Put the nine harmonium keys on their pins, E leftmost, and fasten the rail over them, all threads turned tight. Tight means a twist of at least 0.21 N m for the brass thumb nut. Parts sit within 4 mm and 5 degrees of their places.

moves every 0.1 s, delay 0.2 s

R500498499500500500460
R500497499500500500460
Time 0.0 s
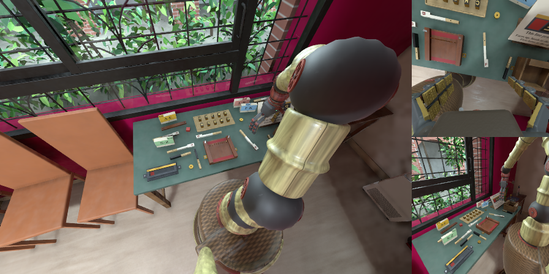C558 R578659368500600500588500547132e544531288

R500495500500500500460
R499501501
R499513503
R500530506501500500460
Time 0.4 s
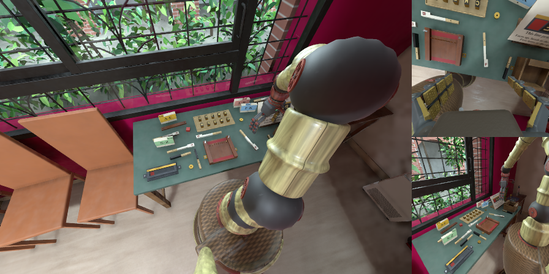C558 R578659368500600500588500547126e544531289

R500543509501500500460
R500552511500500500460
R500557512500500499460
R500560513501499499460
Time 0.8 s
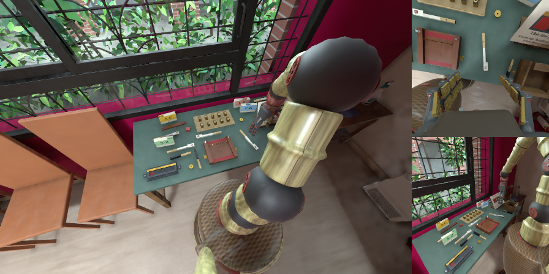C558 R578675372500600499588501547091e549536300

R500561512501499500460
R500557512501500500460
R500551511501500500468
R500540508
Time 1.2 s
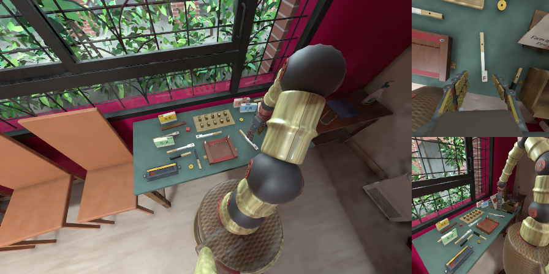C558 R578696376500600499588501547059e553544313

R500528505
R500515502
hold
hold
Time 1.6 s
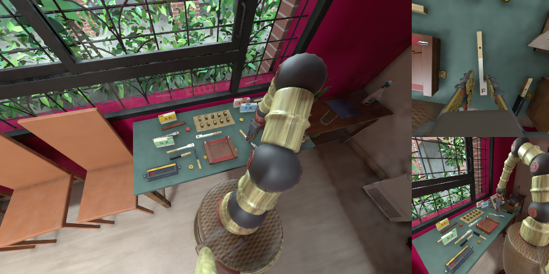C558 R578712379500600499588501547032e557555325

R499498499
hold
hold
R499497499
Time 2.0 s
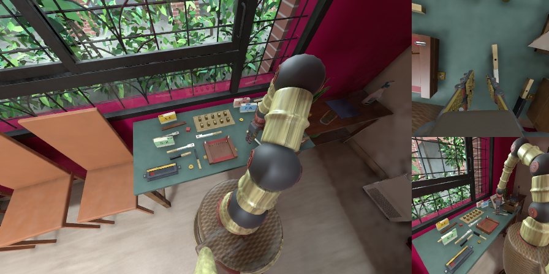C558 R578713380500600500588500547032e557556326

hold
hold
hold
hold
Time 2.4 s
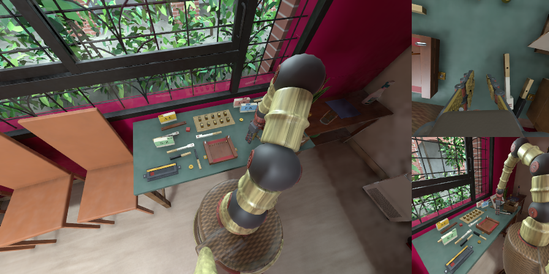C558 R578712380500600500588500547032e557555326

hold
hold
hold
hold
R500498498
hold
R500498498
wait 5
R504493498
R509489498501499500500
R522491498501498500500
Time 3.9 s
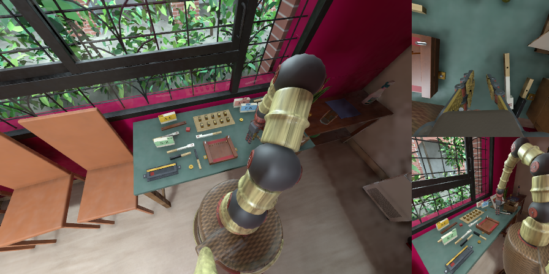C558 R578712380500600500588500547032e557555325

R534499496500496500500
R545505496500495500500
R548506496500495500500
R539504496500496499500
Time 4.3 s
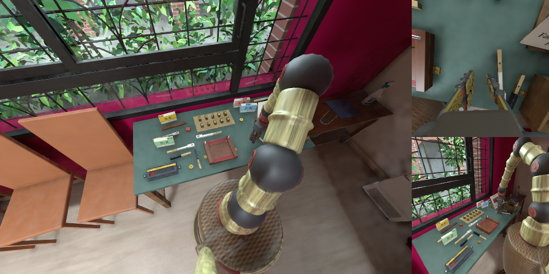C558 R586710379500600500587500550032e562555324

R527502497500497499500
R512500497
hold
hold
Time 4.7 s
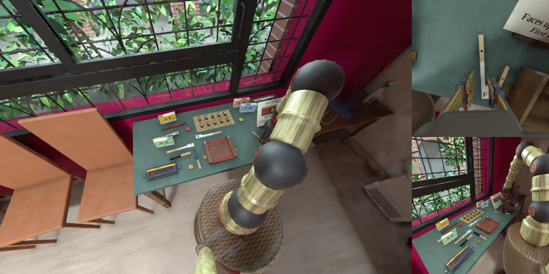C558 R602713378499600500583500555032e570559324

hold
hold
hold
hold
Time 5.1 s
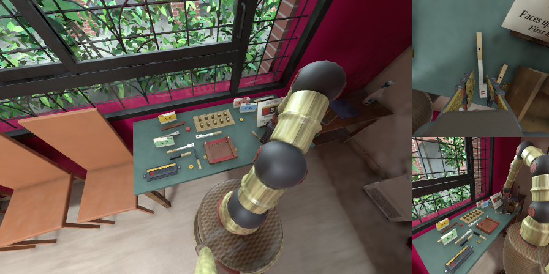C558 R603713378500600500583500555032e570559324

hold
R498504502
R497510504
R497514504
R499511502
R499506499
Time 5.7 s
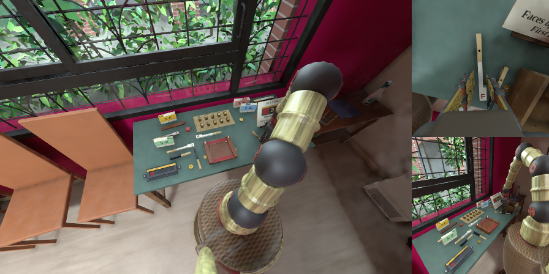C558 R602716379500600500583500555032e571561327

hold
hold
R500498499500500500476
hold
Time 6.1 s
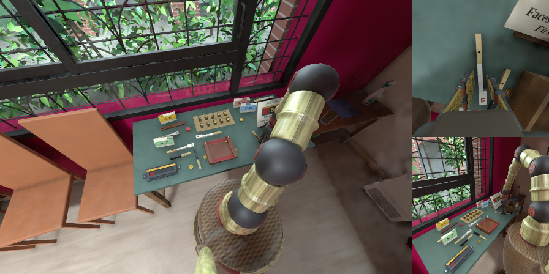C558 R602718379500600500583500555032e571563328

hold
hold
hold
hold
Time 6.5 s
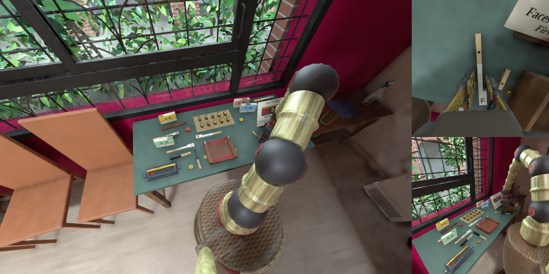C558 R602719380500600500583500555025e571563328

hold
hold
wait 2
R500490499
R499482498
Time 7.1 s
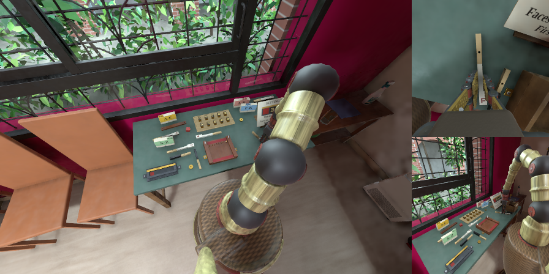C558 R602719380500600500583500555012e571563328

R496473497
R489473495500501500500
R477477493500502500500
R464484489500504500500
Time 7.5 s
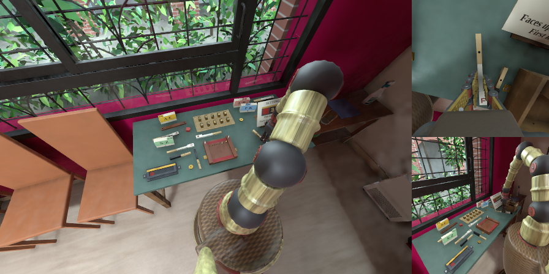C558 R600710379500600500584500555012e568557324

R450487484500505500500
R443485482500506500500
R439485480500507501500
R439485480500507501500
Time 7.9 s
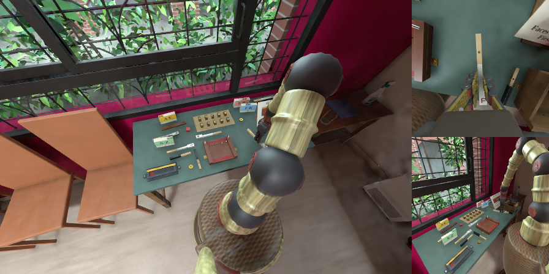C558 R582705374501600501587499549012e557550318

R439485480499507502500
R439485481499507502500
R438485481500507502500
R438485480500507501500
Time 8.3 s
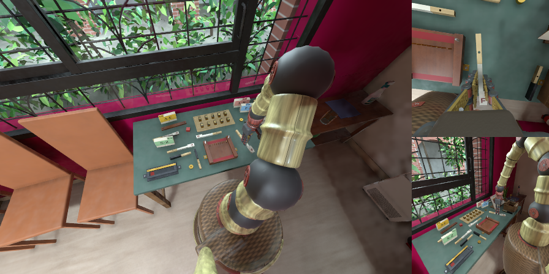C558 R559699367501600500591499540012e545543310

R438485480500506501500
R439486480500506501500
R443492482500506502500
R450500484499506502500
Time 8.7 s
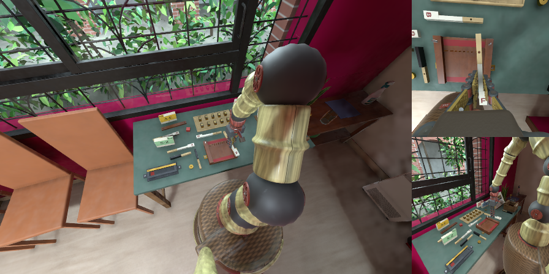C558 R537694361502600501594498533012e536539303

R463515488499505502500
R475526492
R487526496
R495518499
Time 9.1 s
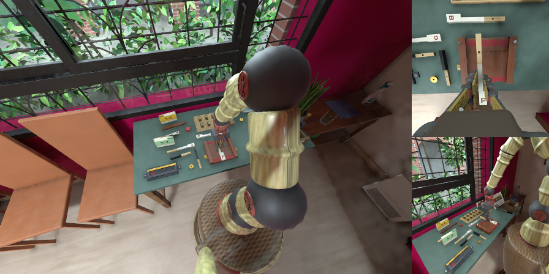C558 R519697356501600500597499526012e529538300

R500510499
R501506499
hold
R500500500
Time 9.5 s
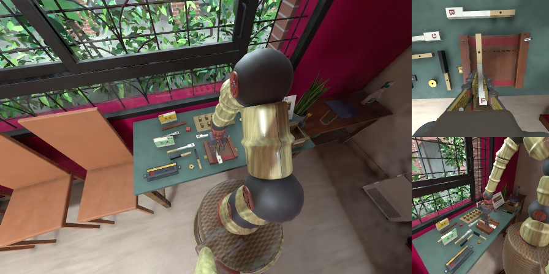C558 R517704355500600500597500526012e526542306

hold
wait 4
R502499500
hold
hold
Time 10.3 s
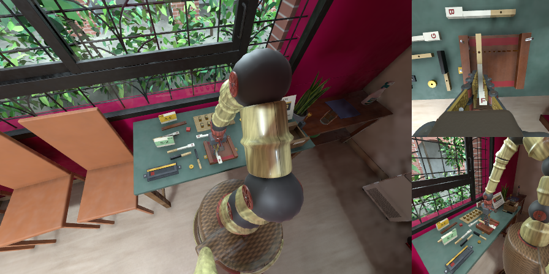C558 R517705355500600500597500526012e526543307

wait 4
R500499499500501500500
R501501498
R501503498
R501504499
